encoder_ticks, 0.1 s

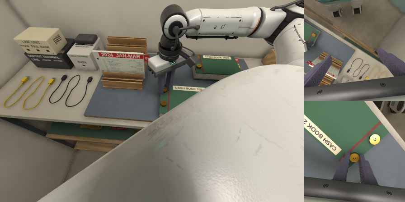R joints 84 69 -84 126 -91 91 -118, 359 -282 79, 0 0 -100, 8 100 0, 25. L joints 158 10 -121 70 -25 104 -130, 368 63 457, 0 0 -100, 0 100 0, 128. Torso joints 377. Base. Head -37 56. Camera 127 -42 474, 45 -33 -83, -60 -80 0
3003,2832,1091,3483,1008,3088,703,25,3840,2159,676,2847,1764,3237,569,128,377,0,0,2048,1631,2685

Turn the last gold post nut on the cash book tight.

2991,2832,1105,3484,1005,3092,1027,0,3840,2159,676,2847,1764,3237,569,128,377,0,0,2048,1632,2685
